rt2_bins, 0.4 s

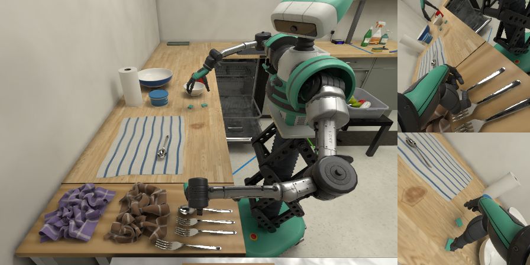R 422 -321 1041, -1 0 -100, 96 27 -1, 96, tips 15 -12 123, 21 106 124, 4 106 125, -13 107 122, -28 104 102. L 409 409 944, 7 0 -100, -1 100 0, 10, tips 18 -29 106, 18 -65 108, 6 -43 74, -10 -40 66, -21 -39 60. Base. Camera 397 856 1557, 2 -82 -57, -100 -2 -1

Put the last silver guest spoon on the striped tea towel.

0 128 128 128 128 128 128 0 128 128 128 128 128 128 128 128 128 128 128 128 128 128 128 128 128 125 128 128 128 230 128 128 128 128 128 128 128 128 128 128 128 128 128 128 128 128 128 128
